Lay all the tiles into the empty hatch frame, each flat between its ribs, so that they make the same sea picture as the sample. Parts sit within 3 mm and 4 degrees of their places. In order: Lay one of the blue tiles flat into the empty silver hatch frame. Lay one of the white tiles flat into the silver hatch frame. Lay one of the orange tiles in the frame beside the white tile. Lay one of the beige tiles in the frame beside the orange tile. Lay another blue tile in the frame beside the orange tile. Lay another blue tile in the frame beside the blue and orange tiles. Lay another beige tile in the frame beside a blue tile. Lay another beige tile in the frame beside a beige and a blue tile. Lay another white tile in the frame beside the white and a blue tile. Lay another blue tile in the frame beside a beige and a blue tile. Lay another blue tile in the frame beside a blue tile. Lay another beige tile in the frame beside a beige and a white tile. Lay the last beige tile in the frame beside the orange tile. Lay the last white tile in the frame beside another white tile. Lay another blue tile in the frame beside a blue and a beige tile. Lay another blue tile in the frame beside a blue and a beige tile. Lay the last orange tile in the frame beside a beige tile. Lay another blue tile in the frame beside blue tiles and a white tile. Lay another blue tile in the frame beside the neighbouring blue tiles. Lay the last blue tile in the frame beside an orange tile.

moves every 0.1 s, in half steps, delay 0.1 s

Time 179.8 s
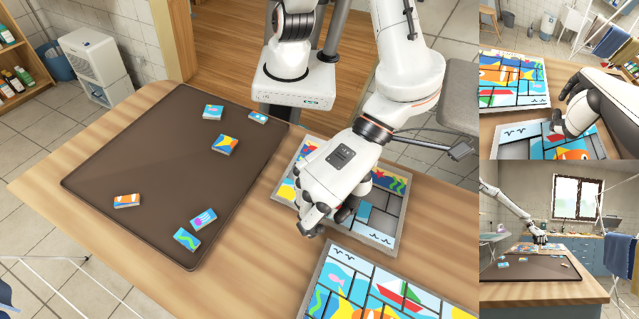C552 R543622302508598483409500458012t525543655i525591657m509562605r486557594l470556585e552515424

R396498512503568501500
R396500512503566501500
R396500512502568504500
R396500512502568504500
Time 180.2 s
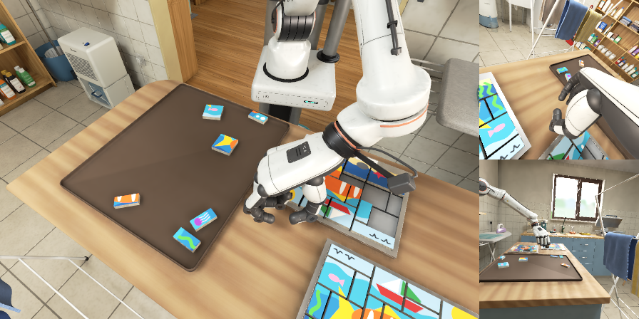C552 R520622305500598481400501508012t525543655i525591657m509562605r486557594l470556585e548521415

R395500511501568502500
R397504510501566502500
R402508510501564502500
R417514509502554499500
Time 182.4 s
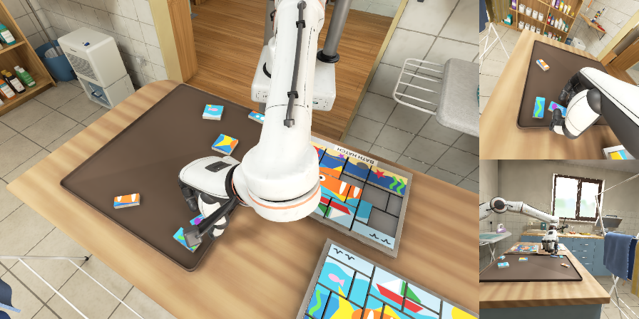C552 R481627309485598489441500581012t525543655i525591657m509562605r486557594l470556585e532546392

R499512503
R499508503
R501504502
hold
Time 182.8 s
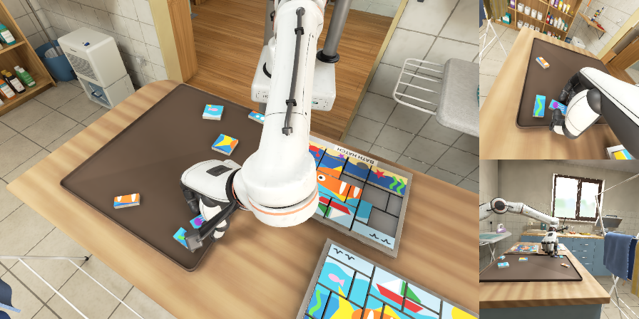C552 R481630309485598490442500581012t525543655i525591657m509562605r486557594l470556585e532547391

hold
hold
Rt500505500i501494500
hold
Ri501494500
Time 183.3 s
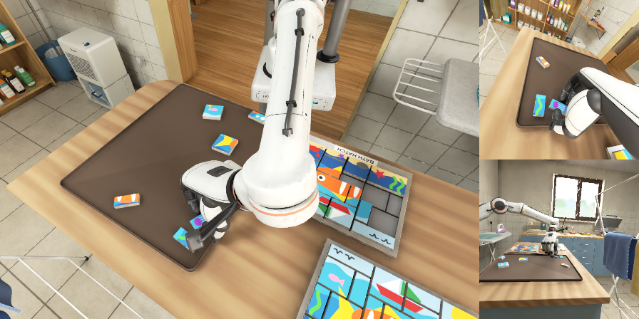C552 R481630309485598490442500581011t525544655i525589657m509562605r486557594l470556585e532547391

Rt500498499i500499499
Rt500501498i500496497m500500499r500501498l500500499
Rt501505497i501493496m500499495r500500496l500500496
Rt501509497i502492496r500500496l501500496
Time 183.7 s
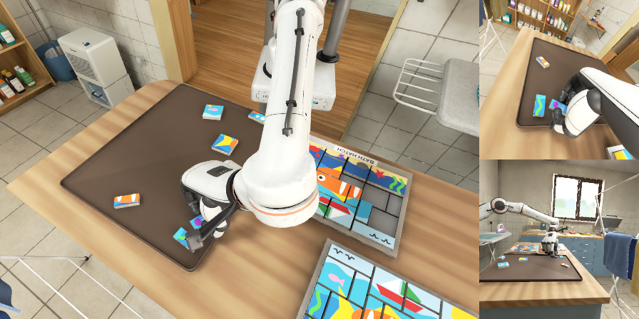C552 R481630309485598490442500581007t524545654i525585656m509562605r486557594l470556585e532547391

Rm500500495r500500496l501501496
Ri501491497m500500495r500500496l501501496
Rr500500496
Ri501491496m500500496r500501496l500501497
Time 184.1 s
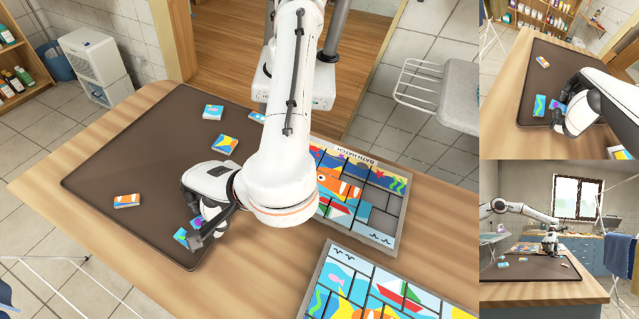C552 R481630309485598490442500581007t525545655i526585656m509562598r486557588l470557579e532547391

Rm500500496r500501496l500501497
hold
R499492503m500501496r500501496l500501497
R499478503
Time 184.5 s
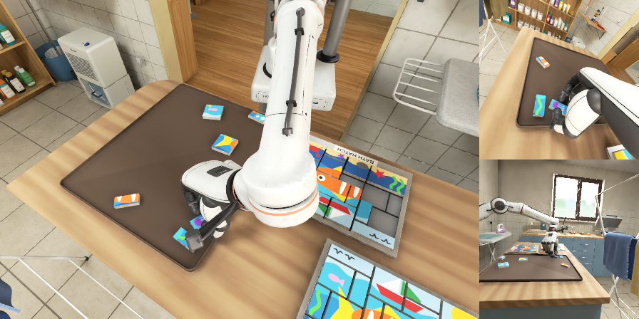C552 R481630309485598490442500581007t525545655i525585657m509562593r486558583l470558575e532547391

R505466504500498500500
R513466509500496500500t500510496m500502498r499502499l500501499
R531472520500494500500
R551478535500490500500
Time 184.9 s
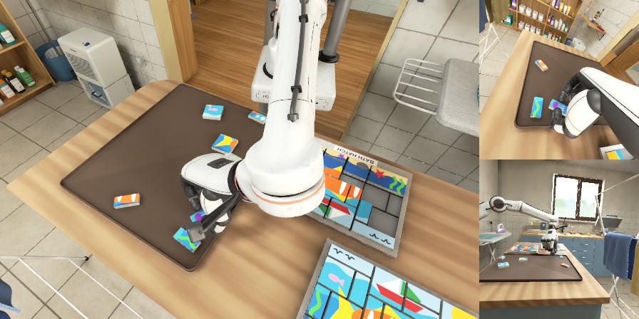C552 R483625310486598489441500580008t525545655i525585657m509563590r486559580l469559573e533544393

R573482546500484500500r500502499
R590488553500480500500
R597494558500480500500
R601496563502480499500
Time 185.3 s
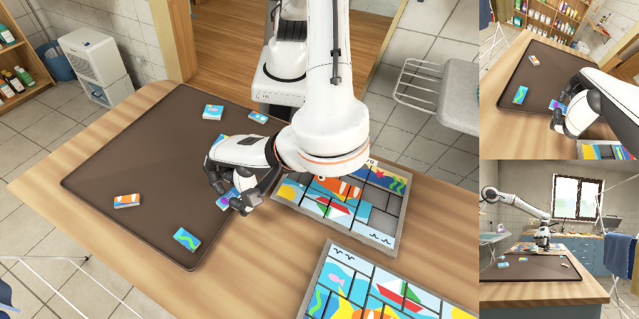C552 R498621318487598487432500573008t524545655i525585657m509565589r486561580l469560572e541529405

R599498562502480499500
R599502562502478499500
R593504558504480498500
R575506547504484498500
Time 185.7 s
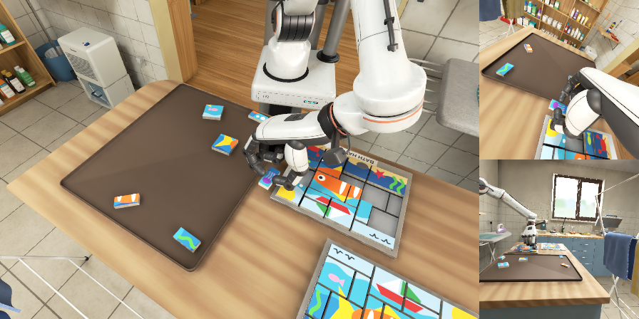C552 R521621331488598484420500561008t524545655i525585657m509565589r486561579l469560572e550518420

R556508535502488499500
R538510526501492497500
R518508513
R507508505
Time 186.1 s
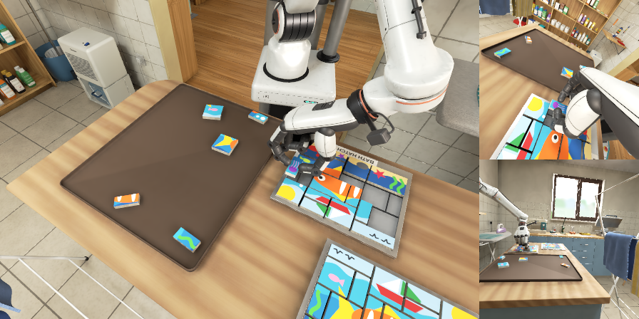C552 R534623339490598484415500552008t524545655i525585657m509565589r486561579l469560572e553514427

R501508502502500499500
R496506502
hold
hold
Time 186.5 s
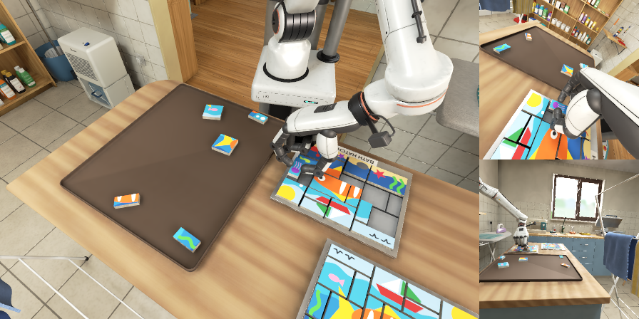C552 R535625340490598485415500552008t524545655i525585657m509565589r486561579l469560572e554514426

hold
R498500501
R498504501500502500500
R498508501500504500500
R499508503
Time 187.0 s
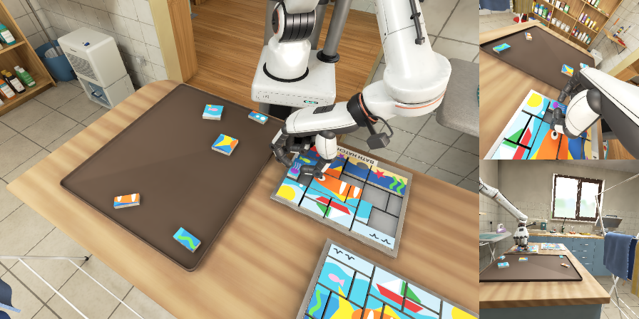C552 R535626340490598485415500553008t524545655i525585657m509565589r486561579l469560572e554515426

R499508503
R499510503
R499508503
R498504501
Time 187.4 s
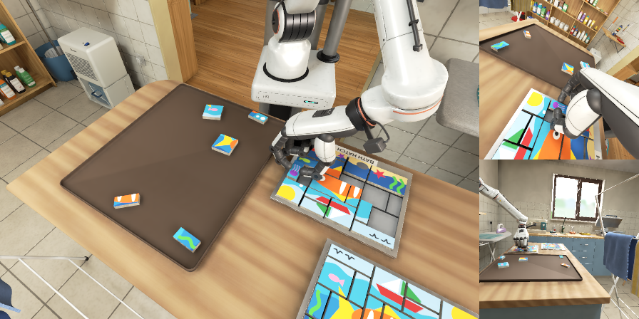C552 R535628340490598485416500554008t524545655i525585657m509565589r486561579l469560572e554515424

hold
hold
R499500503
hold
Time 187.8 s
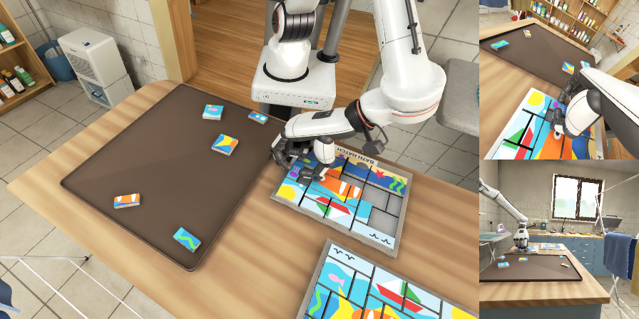C552 R535629340490598485416500554008t524545655i525585657m509565589r486561579l469560572e554516424

hold
Rt501505498i501495498
Rt500501500i500499500
Rt500499500i500501500
Rt500498500i500502500
hold
Rt500499500i499503500m500498505r500499502l500499502
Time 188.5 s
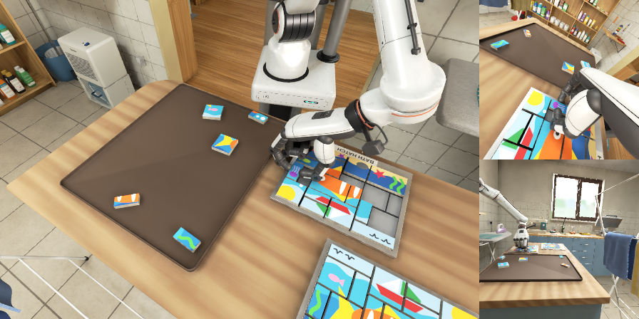C552 R535629340490598485416500554009t524545655i525585657m509565589r486561579l469560572e554516424

R498494501t500501500m500499508r500499505l501497507
R498488501m500499508r500498505l500498505
R499486503m500500509r500497509l501498507
Rm500499507r500498507l501499506
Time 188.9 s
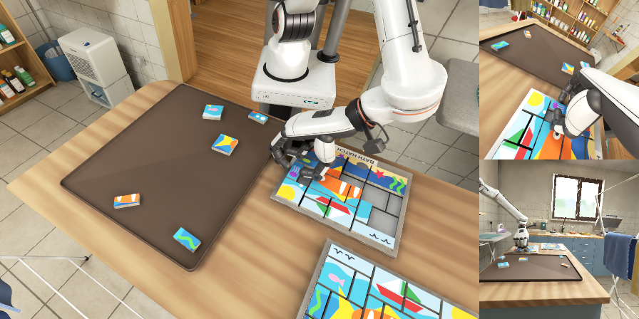C552 R535628340490598485416500554010t524544655i525589657m509563597r486559585l469557578e554515424

Ri500500499m500499505r499501505l501498504
Rm500500503r500500503l501500502
Rm500500502l501500502
R496494502500504500500t500495500i499504500m500500502r500499502
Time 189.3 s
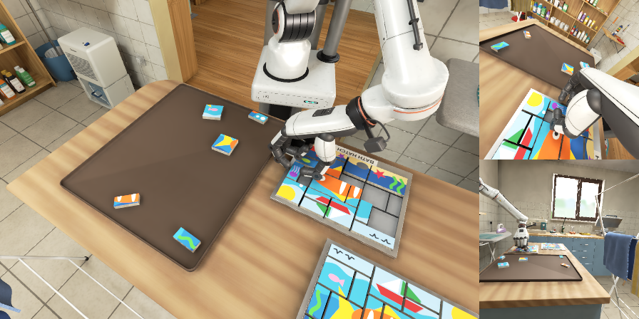C552 R535628340490598485416500554010t524544655i525589656m509562604r486558592l470555584e554515425

R490486507500510500500t499489500i499510500
R480482513500518500500t498487502i498512502
R465482520500530500500t499491502
R453484526500544500500
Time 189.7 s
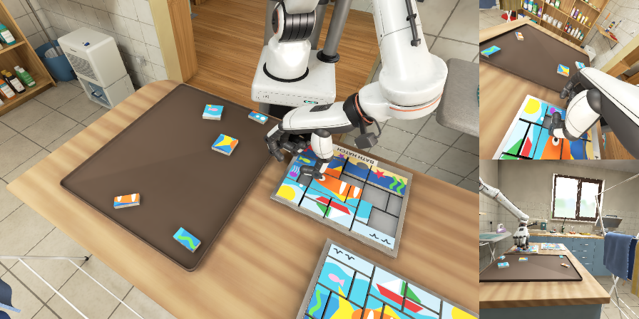C552 R533625341489598486420500560024t523534655i523599657m509562605r486557594l470555585e553515425

R440488533500556500500t500499501
R432490534500564500500
R429494536500566500500
R431498537500566500500
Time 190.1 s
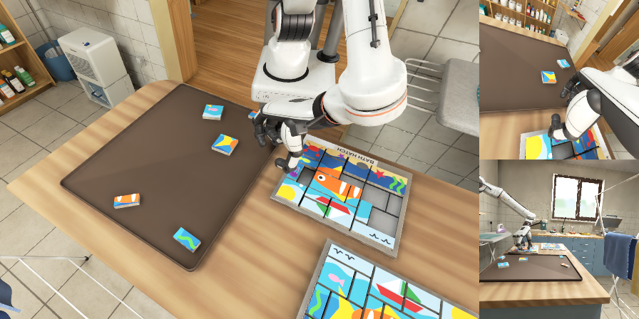C552 R518622349484598492456501590030t523530657i523602658m509562605r486557594l470555585e547517421

R431500537500566500500
R430500538500566500500
R431502537502564499500
R435506535502560499500
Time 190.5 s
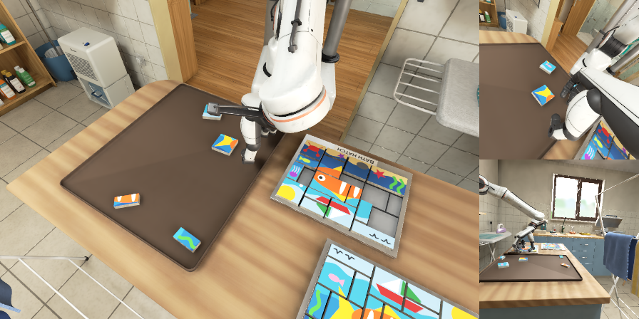C552 R503623357483598500507501600030t523530657i523602658m509562605r486557594l470555585e537519418

R444510531501550502500
R456512524501540502500
R475512517500524500500
R485510510500512500500
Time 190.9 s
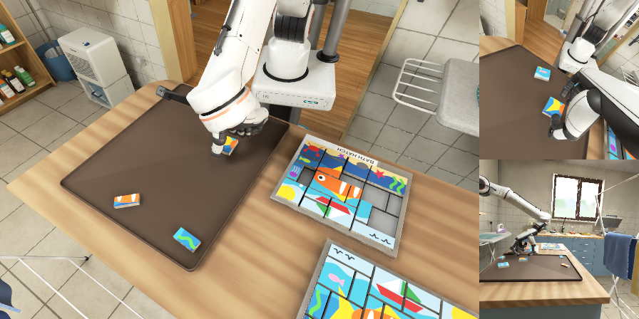C552 R493625363484598507539500592030t523530657i523602658m509562605r486557594l470555585e527522416

R496508505498504501500
hold
R501500502500500500500
hold
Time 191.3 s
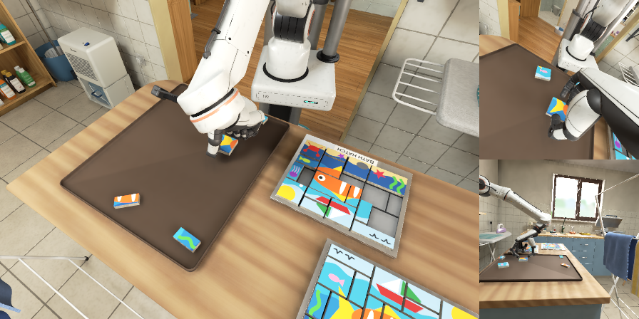C552 R491627364484598507545500590030t523530657i523602658m509562605r486557594l470555585e525523416

hold
hold
R501502502
R501508502
R502512504
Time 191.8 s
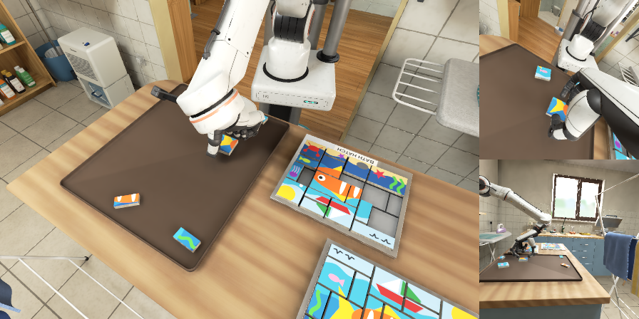C552 R491627364484598508545500590030t523530657i523602658m509562605r486557594l470555585e525523415

R502510504
R501508502
R501504502
R501502502
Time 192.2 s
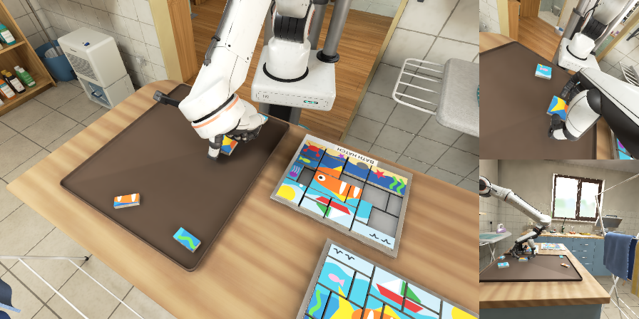C552 R491630364484598508545500590030t523530657i523602658m509562605r486557594l470555585e525524414

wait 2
Rt501503497i501498498
Rt501505497i501495498
hold
Rt500499501i500501500
Rt499504500i500497499m500500498r500500498l500500498
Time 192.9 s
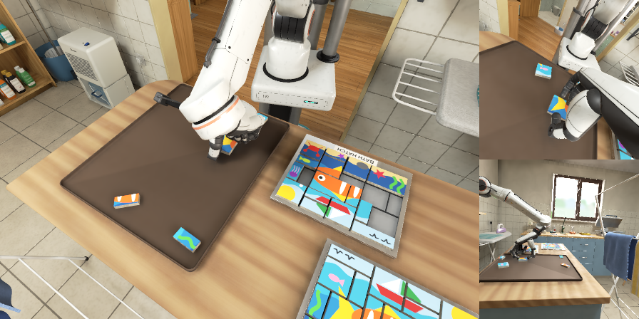C552 R491630364484598508545500590027t524533655i524600657m509562605r486557594l470555585e525524414

Rt500509498i501492497m500499495r500500496l501500496
Rt501508497r500500496
Rm500500495r500500496l501501496
Rt501509496i502491496m500500495r500500496l501501496
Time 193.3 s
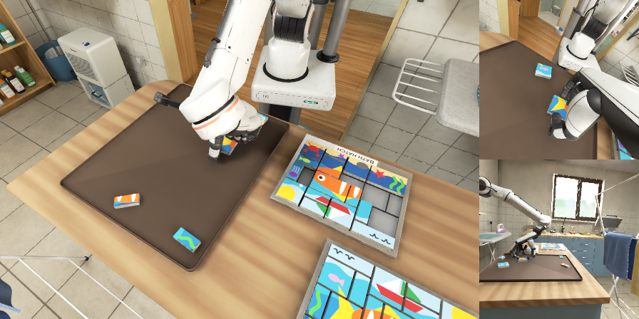C552 R491630364484598508545500590026t523533656i523600657m509561601r486557590l470556581e525524414

Rt501510496i502490496m500500496r500501496
Rm500500496r500501496l500501497
R499494503t500511496i501489496m500500496r500501496l500501497
R499482503
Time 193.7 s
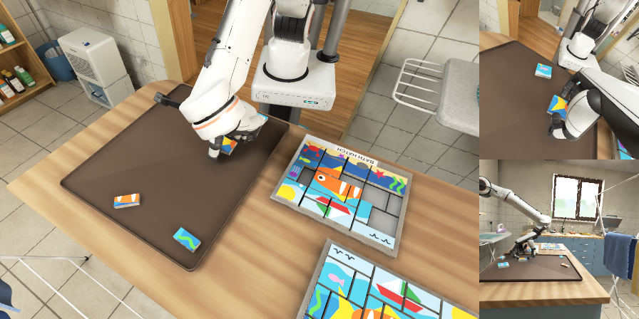C552 R491630364484598508545500590026t524533655i524600656m509561595r486558584l470557577e525524414

R501470502t501512496i502488496m500501497r499501497l500501497
R508466498500494500500
R515470495500486500500m500502498r499502498l500501498
R528476488501472502500
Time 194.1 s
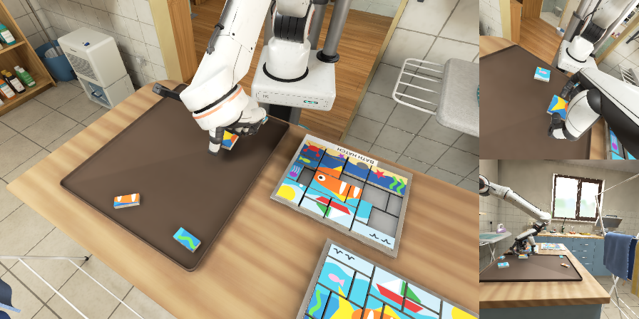C552 R492624364484599507541500591027t524533655i524600656m509562591r486559581l469558573e526522416

R543480483501458502500t500513496m500502498r500502499l500501499
R556488478500446500500
R563492475500438500500
R568496475501436502500
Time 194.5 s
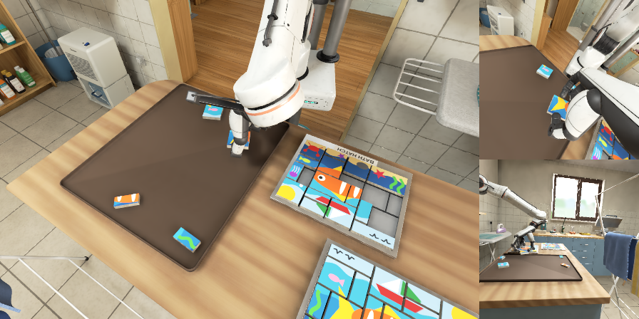C552 R502621359483598501507500600028t523533655i524600657m509564589r486561580l469560572e534519418

R570498474500434500500
R567498473500434500500
R567498473500432500500
R565498474500434500500
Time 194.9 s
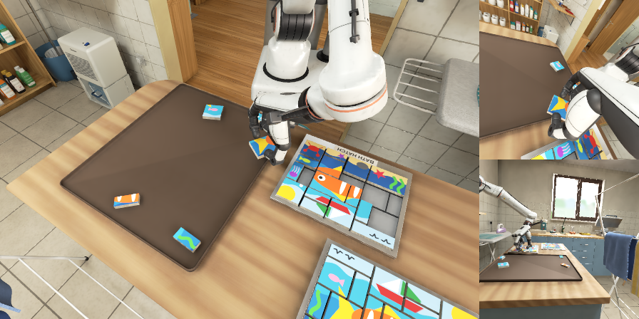C552 R518621352483598493457500590028t523533655i524600657m509564589r486561580l469560572e545516422

R565498474499434498500
R567496473499432498500
R565496474499434498500
R564498472499432498500
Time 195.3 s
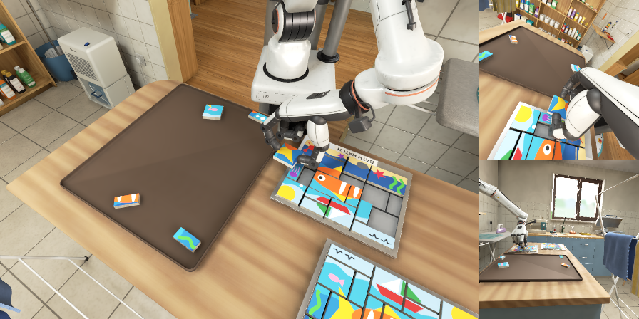C552 R531621346488598487421499562028t523533655i524600657m509564589r486561580l469560572e552513429

R564498472499434498500
R566498471499432498500
R564498472497432499500
R564498472497432499500
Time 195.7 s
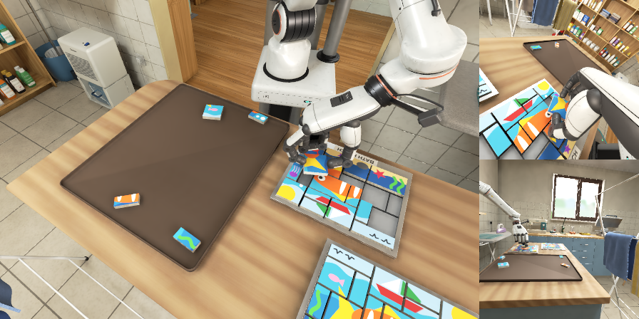C552 R548621338498599483400499507028t523533655i524600657m509564589r486561580l469560572e555510437

R563496470498432496500
R562496468498434496500
R563498470498434496500
R563500470498434496500
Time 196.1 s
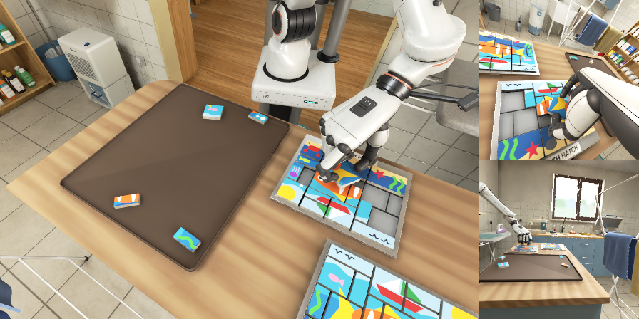C552 R563621331506599484410499457028t523533655i524600657m509564589r486561580l469560572e554508443

R561500469498434496500
R553502471498442496500
R542504476496454497500
R528506484496468497500
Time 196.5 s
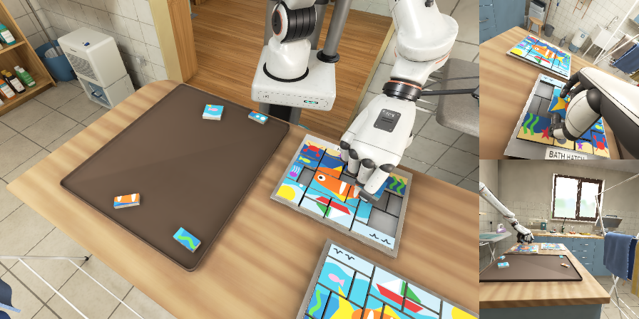C552 R577622325513599490439499421028t523533655i524600657m509564589r486561580l469560572e553507445

R514508493498480496500
R503508496
R497508499
R496506500
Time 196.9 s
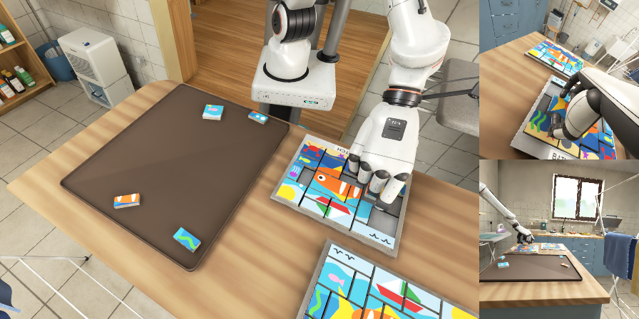C552 R581624323515598491450499413028t523533655i524600657m509564589r486561580l469560572e553508443

hold
hold
R498498501
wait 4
R496498502
hold
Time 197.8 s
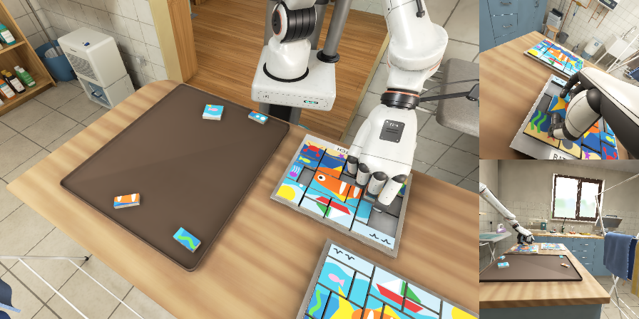C552 R580625323515598490450499414028t523533655i524600657m509564589r486561580l469560572e554508443

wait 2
Rt502512496r500501499
R498502501
R498506501500502500500
R498508501
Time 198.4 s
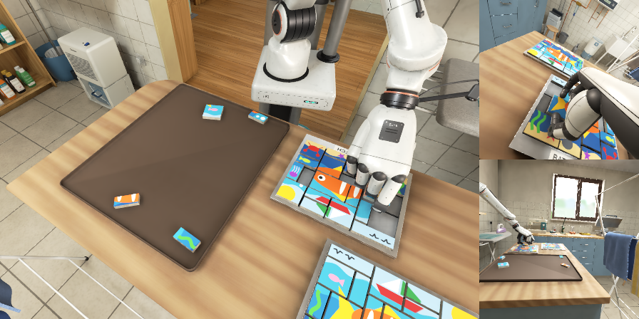C552 R580626322515598490450499414028t524533655i524600657m509564589r486561579l469560572e554508442

R499508503
R499508503
R498504501
R498502501
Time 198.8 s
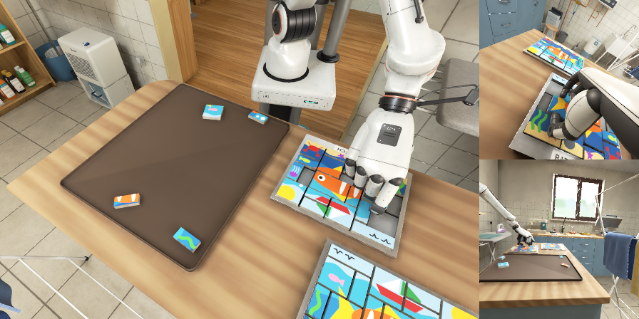C552 R580628322515598490449499414028t524533655i524600657m509564589r486561579l469560572e554508441

hold
hold
hold
hold
R497500504500498500500
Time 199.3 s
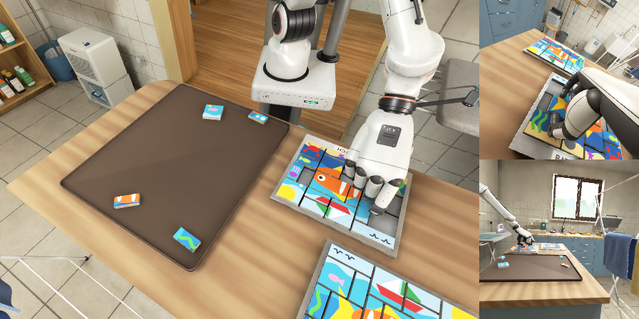C552 R580628322515598490449499414028t525533655i524600657m509564589r486561579l469560572e554509441

R497500504500496500500t500509498i501491497
Rt499503499i500497499
Rt500499500i500501500
Rt499498500
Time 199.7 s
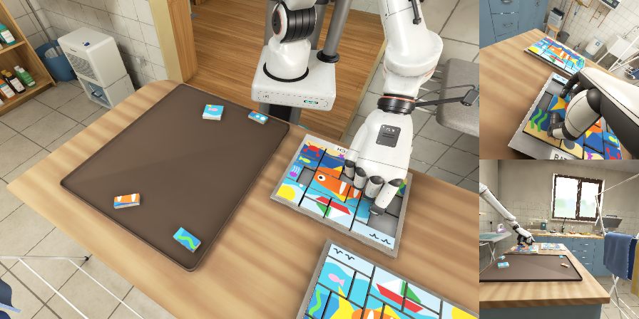C552 R580628323515598491450500413028t525533655i524600657m509564589r486561579l469560572e554508441

Rt500497500i500502501
Rt499497502i500502502
Rt499497502
hold
Rt499496502
